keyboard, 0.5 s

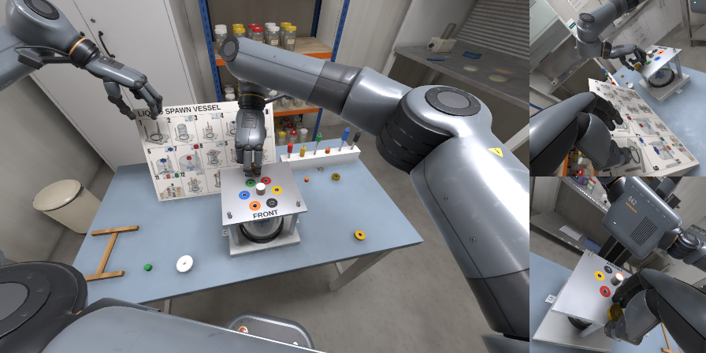R -24 344 350, -2 100 -7, -11 -7 -99, 34, tips 17 22 124, 26 72 125, 6 72 125, -13 40 67. L -329 260 461, 0 100 0, -99 0 -16, 40, tips 16 -18 123, 26 -75 125, 6 -75 125, -13 -40 67. Base. Head 10 48. Camera 541, 0 74 67, 100 0 0

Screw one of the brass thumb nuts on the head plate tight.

R> w1 q21 x1
